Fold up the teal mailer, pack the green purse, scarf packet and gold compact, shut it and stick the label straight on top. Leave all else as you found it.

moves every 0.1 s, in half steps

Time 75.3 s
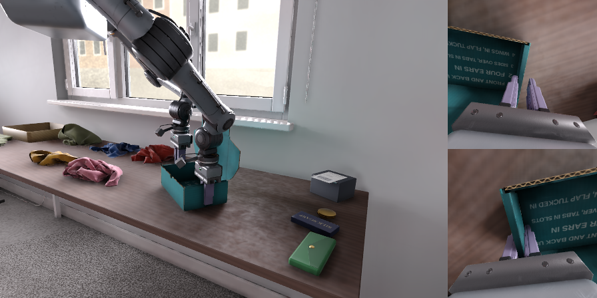C513 R491594452499600503450497587012e471484391 L460579504497600505451494587022e426490561

R495516496502500503508
R493518497500500500500
R493522497497500499500
R493524497497500499500
R493518497497500499508
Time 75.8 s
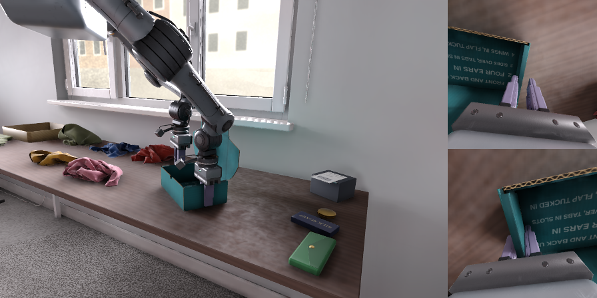C513 R491596452500600501450499587014e470485392 L460579504497600506451494587022e426490561

hold
hold
hold
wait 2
R495504496498500501510
R495502496498500501508
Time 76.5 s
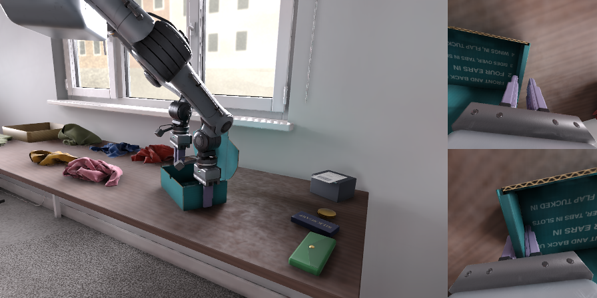C513 R490596452500600500450500587014e470485393 L460579504497600506451493587022e426490561

R498494497
R501482497
R503452498 L501500502
R502424499e521470469
R502414499e523464469
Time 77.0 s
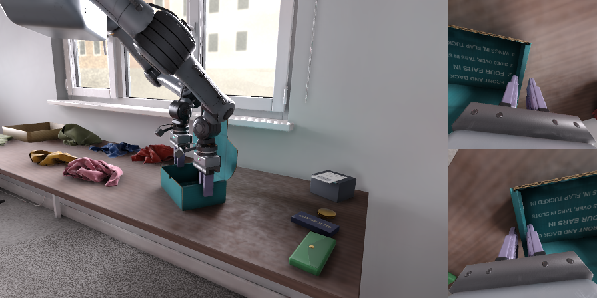C513 R490584452500600500450500587022e472482389 L459579505496600506451493587022e426490561

R502418499
R505448490493500497500
R510480482487500494500
R506504487
R504514495
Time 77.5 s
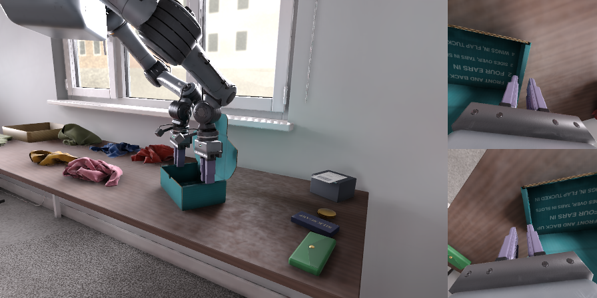C513 R492576449503600494450506587022e476477387 L459579505496600506451493587022e426490561

R501520497
R500522500
R498522501
R500528500
hold
